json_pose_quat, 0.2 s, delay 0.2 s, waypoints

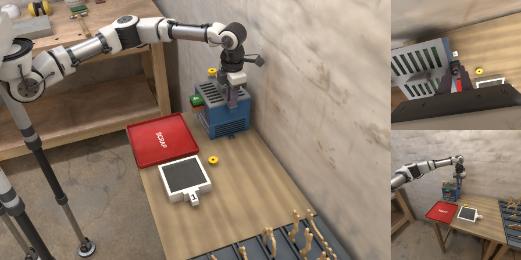R 866 -37 165, 0 0 -100, 20 -98 0, 19. Base. Camera 653 -978 865, 7 76 -65, 99 -14 -6
{"arm": {"position": [0.866, -0.037, 0.165], "rotation": [0.002, 0.995, 0.099, -0.001], "gripper": 0.019}, "base": [0.000, 0.000, 0.000]}

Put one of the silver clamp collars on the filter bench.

{"arm": {"position": [0.866, -0.037, 0.176], "rotation": [-0.001, 0.995, 0.101, 0.000], "gripper": 0.009}}
